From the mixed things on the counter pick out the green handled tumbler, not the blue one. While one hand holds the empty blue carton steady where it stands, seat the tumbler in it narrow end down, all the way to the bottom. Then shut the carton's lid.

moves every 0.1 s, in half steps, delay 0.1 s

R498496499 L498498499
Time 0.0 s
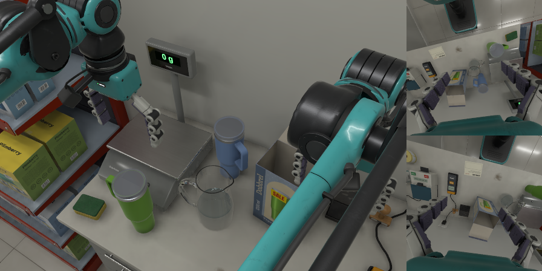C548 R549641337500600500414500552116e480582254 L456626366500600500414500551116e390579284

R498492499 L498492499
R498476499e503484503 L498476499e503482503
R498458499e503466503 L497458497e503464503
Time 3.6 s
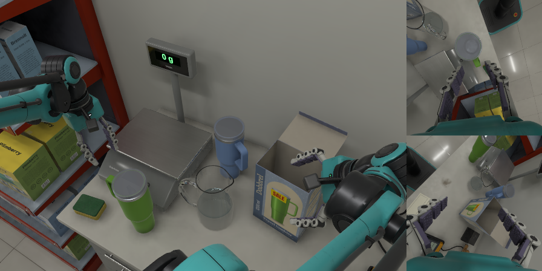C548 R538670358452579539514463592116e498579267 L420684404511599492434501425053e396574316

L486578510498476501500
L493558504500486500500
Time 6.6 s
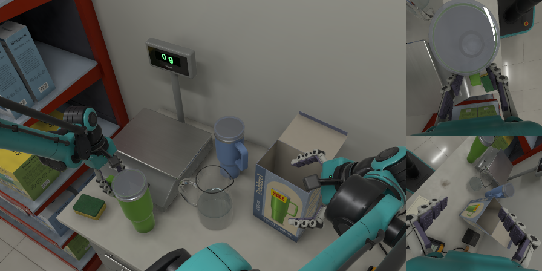C548 R538671358451578539516463592116e498579267 L420720404512599493450500413047e400588339

L499498498500500500460
L499498498500500500475
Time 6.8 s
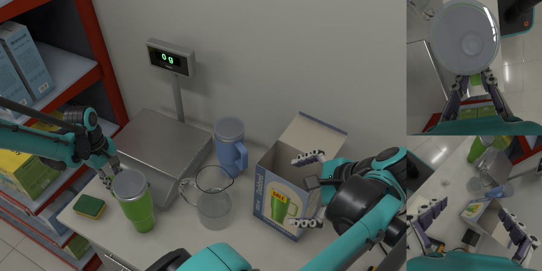C548 R538671358451578539516463592116e498579267 L420720404512599493450500413021e400588339

hold
hold
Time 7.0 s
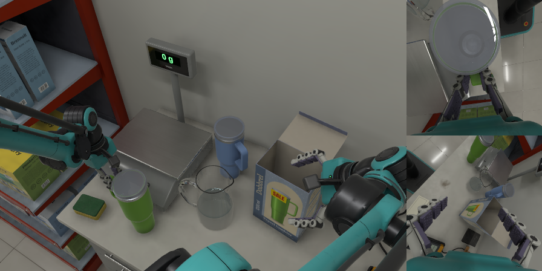C548 R537671358451578539516463592116e498579267 L420720404512599493450500413021e400588339

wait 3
L499486496
L499472496
L499442496
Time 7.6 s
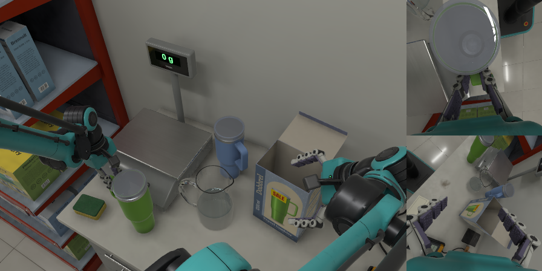C548 R538671358451578539516463592116e498579267 L419720404512599493450500413021e400587338

L499412496
L499380496
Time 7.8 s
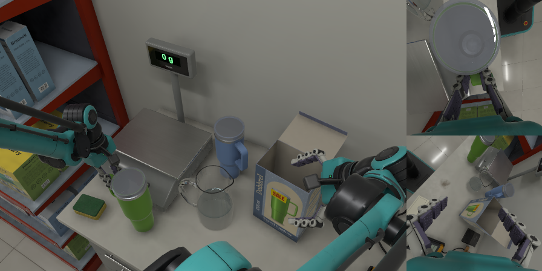C548 R538671358451578539516463592116e498579267 L420717404512599493450500413021e400586337

L499362496
L499354496501502498500
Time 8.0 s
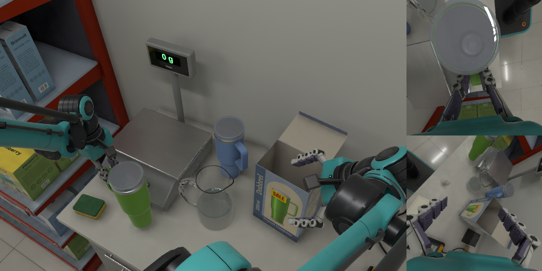C548 R537671358451578539516463592116e498579267 L419708404512599493450500413021e398582331

L498352494503504495500
L505354495503504495500
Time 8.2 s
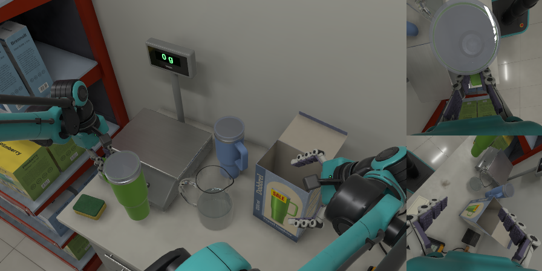C548 R537671358451578539516463592116e498579267 L419696404512599493450500413021e397577323

L513356493503504495500
L531360494503504495500
